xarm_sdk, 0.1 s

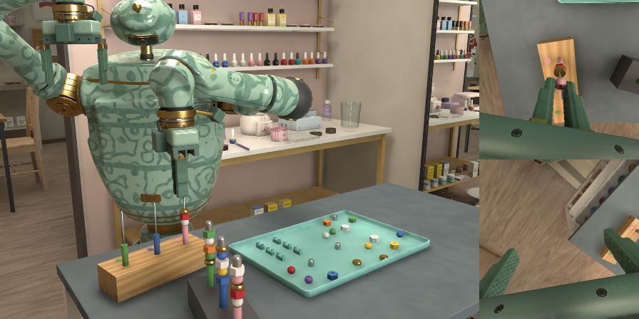R 403 -74 354, 0 0 -100, 0 100 0, 110. L 567 183 157, -1 0 -100, 89 46 0, 13. Base. Camera 1378 374 410, -97 -9 -23, -9 100 -1
right.set_servo_cartesian([403.1, -74.5, 354.2, -179.9, -0.2, -180.0])
right.set_gripper_position(850)
left.set_servo_cartesian([567.3, 183.4, 157.3, -179.8, -0.4, 117.2])
left.set_gripper_position(101)
base.move(0.0, 0.0, 0.0)

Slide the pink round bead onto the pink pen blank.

right.set_servo_cartesian([403.1, -74.4, 354.2, -179.8, -0.2, -180.0])
left.set_servo_cartesian([567.9, 183.4, 151.1, -179.7, -0.4, 117.2])
left.set_gripper_position(4)
base.move(-0.2, 0.0, 0.0)
